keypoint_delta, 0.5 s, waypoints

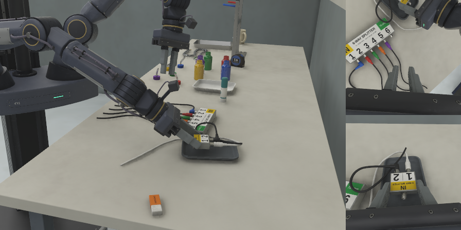R 74 441 935, 80 60 -3, -4 0 -100, 54. L -10 300 1134, -10 96 -27, -83 -23 -50, 20. Camera 483, 1 37 93, 100 -2 0

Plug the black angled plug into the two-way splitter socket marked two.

R501506499499500492500500511 L500500500
